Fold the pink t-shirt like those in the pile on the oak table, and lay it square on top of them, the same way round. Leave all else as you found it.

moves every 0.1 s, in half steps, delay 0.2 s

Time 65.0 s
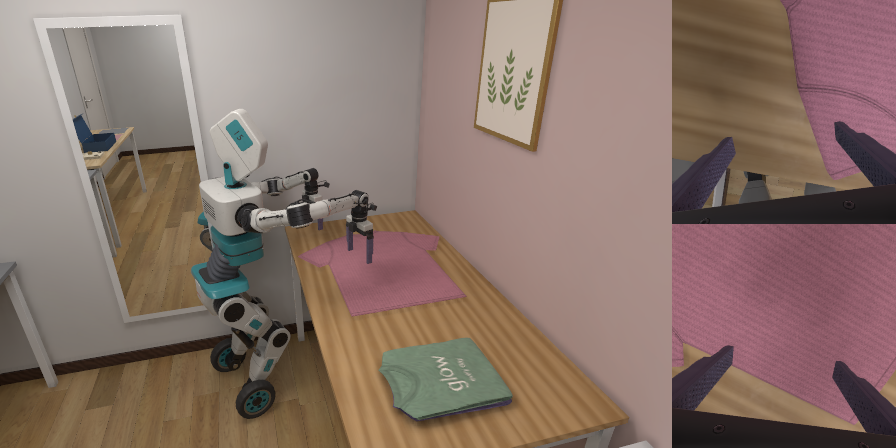C524 R520723656500600500554500416128e463650608 L467728752500600500554500416128e414692796

hold
R502476500501504496500
R504436503503508492500
R504410503504512488500
R504406503504512488500
R504406503504512488500
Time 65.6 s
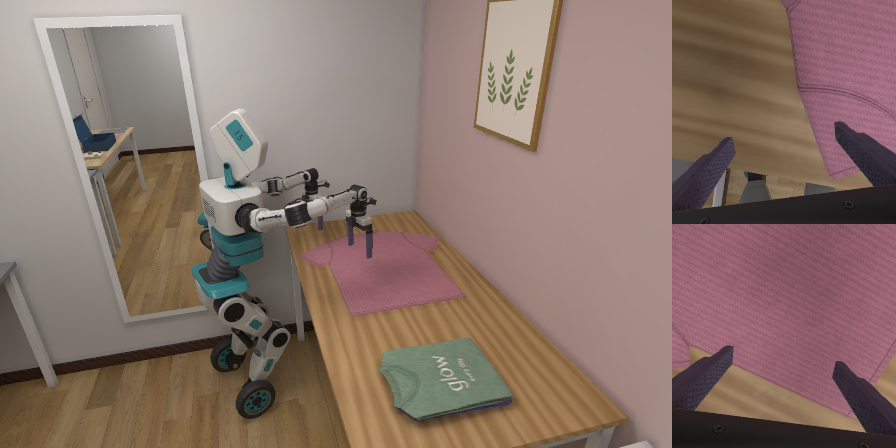C524 R520711657505600502549499413128e460648607 L467728752500600500554500416128e414692796

R504406501504512488500
R504406501504512488500
R506408503504512488500
R506408501504514488500
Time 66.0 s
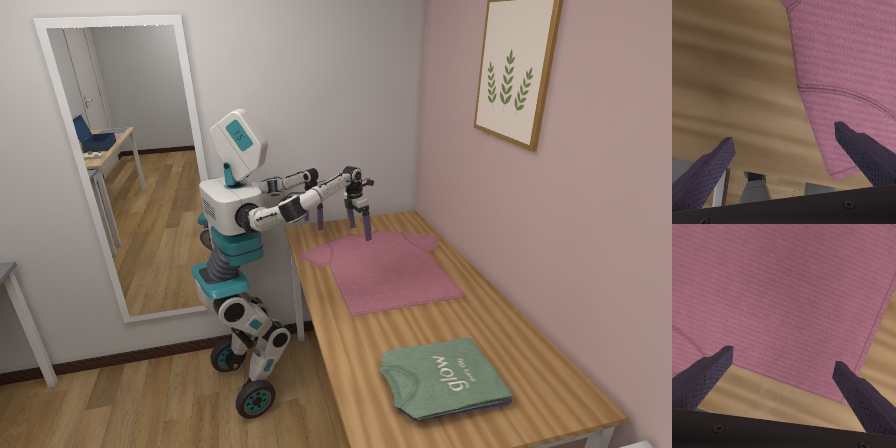C524 R521691657515599504541498409128e456641607 L467728752500600500554500416128e414692796

R506406501504512488500
R506406503504512488500
R504406503504512488500
R504406501504512486500
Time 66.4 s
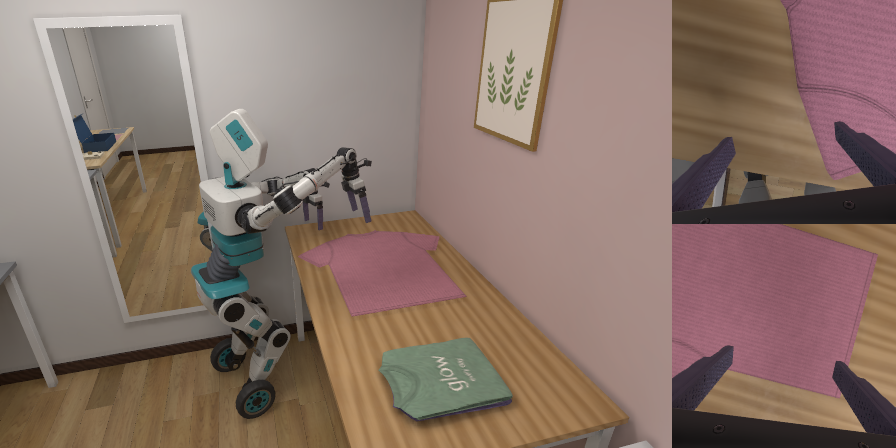C524 R523670657524597505531498405128e452633611 L467728752500600500554500416128e414692796

R506406501504512486500
R506408501504514488500
R506408503504514488500
R506406501504512486500
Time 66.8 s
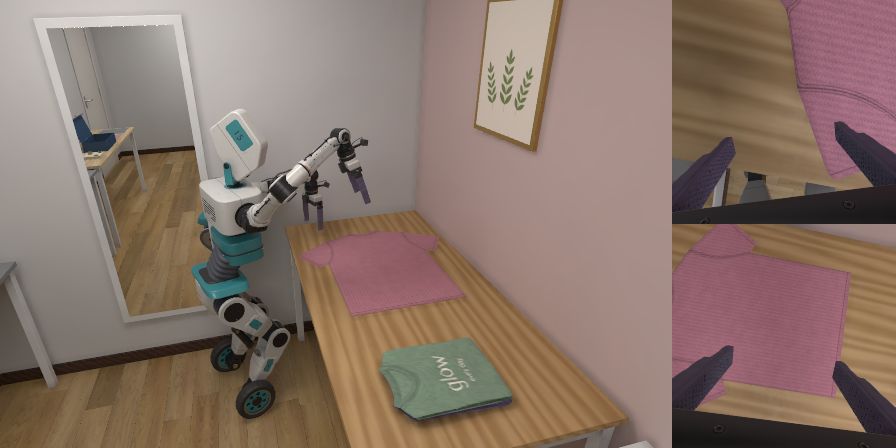C524 R524649658533594506522499402128e449625617 L467728752500600500554500416128e414692796

R504406501504512486500
R504432501504508490500
R502470500501504496500
hold
